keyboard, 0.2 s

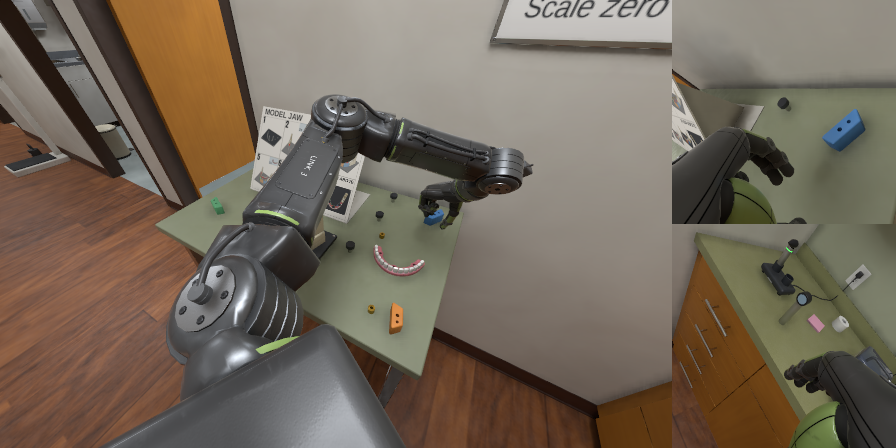R 548 203 -198, 1 100 0, 100 -1 0, 96, tips 15 -12 123, 21 106 124, 4 106 125, -13 107 122, -28 104 102. L 264 396 476, 1 100 2, 36 1 -93, 39, tips 15 -20 124, 23 -74 125, 6 -74 125, -10 -40 66, -21 -39 60. Base. Head 60 41. Camera 1358, 0 66 75, 100 0 0

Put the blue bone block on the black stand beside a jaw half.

L> d3 f2 w8
